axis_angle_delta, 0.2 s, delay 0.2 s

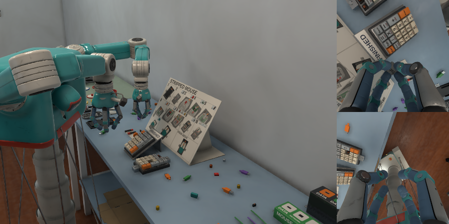R 336 -185 262, 1 -1 -100, -97 -24 -1, 29, tips 0 -21 123, 22 0 123, 0 21 123, -21 0 123. L 381 170 164, 0 0 -100, -64 -77 0, 11, tips 0 11 123, 13 0 123, 0 -13 122, -11 0 123. Base. Camera 660 -1132 702, -11 92 -37, 99 12 1

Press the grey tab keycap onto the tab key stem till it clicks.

right position: 0.0 0.0 0.0; thumb: 0.0 0.0 0.0; index: 0.0 0.0 0.0; middle: 0.0 0.1 0.0; ring: 0.0 0.0 0.0
left position: 6.1 -7.4 -2.4; rotation: -0.07 -0.07 -1.00 6.7; gripper: 0.0; thumb: 0.0 -0.6 -0.3; index: -1.0 0.1 -0.5; middle: 0.0 0.9 -0.4; ring: 1.1 0.1 -0.6
base: 0.0 0.0 0.0
